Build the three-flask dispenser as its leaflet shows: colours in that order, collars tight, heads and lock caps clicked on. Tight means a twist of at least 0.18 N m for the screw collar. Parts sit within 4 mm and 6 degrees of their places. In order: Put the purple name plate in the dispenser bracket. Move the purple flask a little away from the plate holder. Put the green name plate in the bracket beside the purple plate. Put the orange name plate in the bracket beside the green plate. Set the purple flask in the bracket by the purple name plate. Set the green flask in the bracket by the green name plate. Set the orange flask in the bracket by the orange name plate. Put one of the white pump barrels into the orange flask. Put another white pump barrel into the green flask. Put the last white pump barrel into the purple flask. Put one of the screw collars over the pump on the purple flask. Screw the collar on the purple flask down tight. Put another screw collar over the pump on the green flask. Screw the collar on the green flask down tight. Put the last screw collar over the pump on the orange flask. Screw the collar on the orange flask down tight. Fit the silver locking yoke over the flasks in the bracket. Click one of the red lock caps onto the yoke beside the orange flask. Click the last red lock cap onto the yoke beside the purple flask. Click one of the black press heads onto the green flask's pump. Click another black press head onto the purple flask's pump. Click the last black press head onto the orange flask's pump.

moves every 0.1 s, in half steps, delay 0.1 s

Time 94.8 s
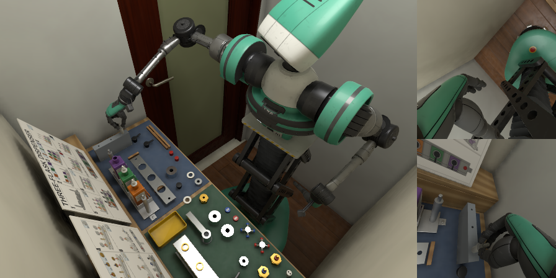C550 R394715456500600501402500483005t515535624i524556625m507554625r490540564l479539558e472638520 L600755392475556579436429530096t515512623i521394624m504394625r487393622l472396602e658683414

Rt501509497i499494498m499495498r500500497
Rt501510497r500500497l501501497
hold
Rr500500497l500500498
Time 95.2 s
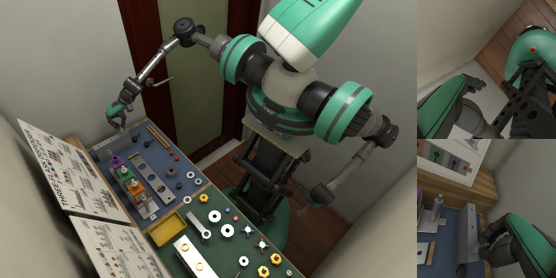C550 R394715456500600501402500483003t515536624i524554625m506553625r490540561l479540555e472638520 L600755392475556579436429530096t515512623i521394624m504394625r487393622l472396602e658683414

R500496500l500500498
R500474500
R500450500r500501498l500501498
R500432500
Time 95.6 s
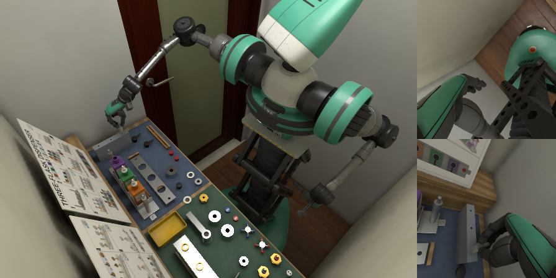C550 R394710456500600501402500483003t515536624i524554625m506553625r490540559l479540553e473636521 L600755392475556579436429530096t515512623i521394624m504394625r487393622l472396602e658683414

R501424498e511484511
R501422496r500501499l500501499
R502424490
R506436462499494502500
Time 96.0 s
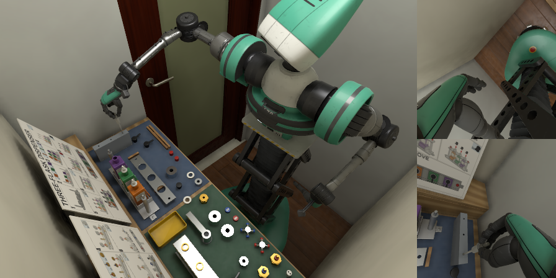C550 R394694455500600501401500483003t515536624i524554625m506553625r490541557l478541551e475633523 L600755392475556579436429530096t515512623i521394624m504394625r487393622l472396602e658683414

R510450427499488502500r500501499
R514460407499486502500
R513468402499484504500
R514472401498482506500
